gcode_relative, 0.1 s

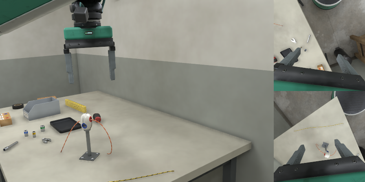R 413 -467 297, -1 0 -100, -23 97 0, 90. L 639 -12 311, 0 0 -100, 0 100 0, 110. Camera -215 -577 398, 98 0 -22, -1 -100 -5

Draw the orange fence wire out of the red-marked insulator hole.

T1 G91 G1 X10.6 Y1.8 Z-6.5 A0.1 B0.1 C3.8 S84.0
